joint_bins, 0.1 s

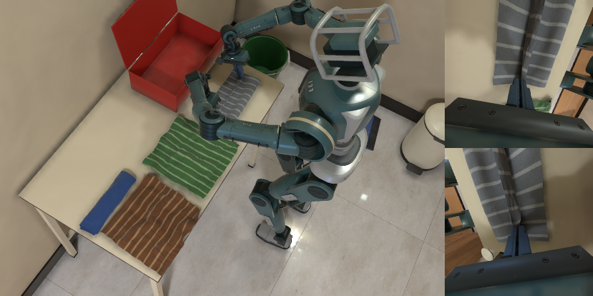R joints 73 26 -94 70 -79 88 -48, 451 -137 28, -42 9 -90, 91 3 -42, 3. L joints 83 19 -111 69 -66 78 -45, 449 91 31, -41 -11 -91, -91 0 41, 2. Torso joints 412. Base. Camera -19 1072 1758, 18 -44 -88, -86 -50 7

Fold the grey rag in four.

128 127 128 126 128 128 127 32 128 129 128 128 128 127 127 31 128 128 128 128
